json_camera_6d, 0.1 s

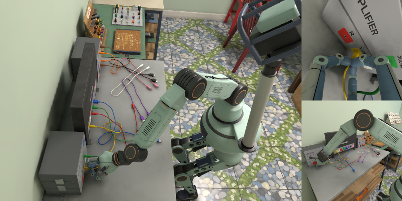R -267 300 1190, -83 36 44, -24 -92 30, 1, tips 0 -9 133, 5 3 130, -8 7 134. Base. Camera 1123, 9 -68 -73
{"arm": {"position": [-0.267, 0.300, 1.190], "rotation": [-0.511, -0.148, -0.847, -0.238, -0.922, 0.305], "gripper": 0.001, "thumb": [0.000, -0.009, 0.133], "index": [0.005, 0.003, 0.130], "middle": [-0.008, 0.007, 0.134]}, "base": [0.000, 0.000, 0.000]}

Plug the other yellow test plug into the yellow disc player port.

{"arm": {"position": [-0.281, 0.299, 1.189], "rotation": [-0.505, -0.151, -0.850, -0.234, -0.923, 0.304], "gripper": 0.003, "thumb": [0.000, 0.006, 0.122], "index": [-0.009, -0.005, 0.118], "middle": [0.012, -0.006, 0.116]}, "base": [0.000, 0.000, 0.000]}
